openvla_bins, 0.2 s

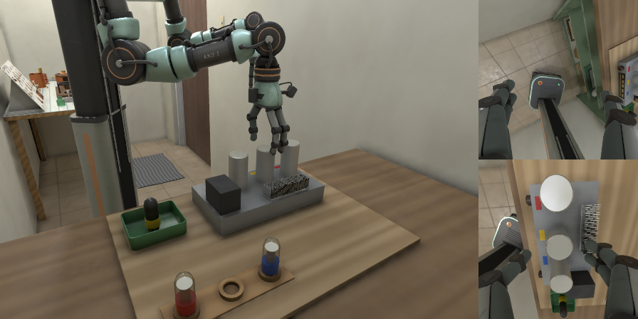R 63 -45 729, 0 92 40, 51 34 -79, 83, tips 0 -51 145, 12 49 147, -12 49 147. L 68 -297 1168, 2 100 9, 11 8 -99, 126, tips 0 75 145, 12 -74 147, -12 -74 147. Base. Camera 427, 2 -91 -41

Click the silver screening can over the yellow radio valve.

125 101 109 116 131 121 169 128 128 128 128 128 128 128 128 128 128 128 128 128 128 128 255 128 128 128 128 128 128 128 128 128 128 128 128
